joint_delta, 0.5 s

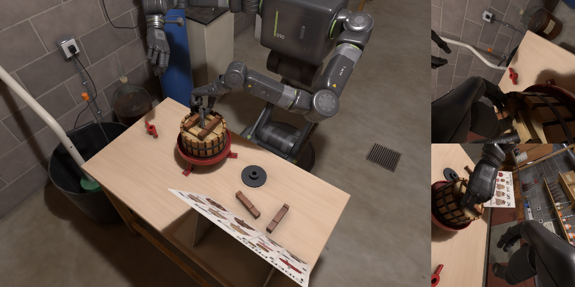R joints 85 68 -64 101 96 -55 -44, 546 -296 322, 50 -6 -87, 38 91 15, 28, tips 15 25 125, 23 68 125, 6 68 125, -10 40 66, -22 39 60. L joints 70 9 -63 87 56 -65 -32, 535 -112 194, 48 -1 -88, 1 100 0, 15, tips 14 -31 124, 24 -61 125, 6 -61 125, -10 -43 56, -22 -41 51. Torso joints 265. Base. Camera 1081 420 949, -48 -41 -78, -61 79 -3

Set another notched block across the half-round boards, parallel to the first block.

R500500500500500500500499t500500500i500500500m500500500r500500500l500500500 L500499500499501500499509t500505500i500494500m500495500r500501500l501501501 B500500500
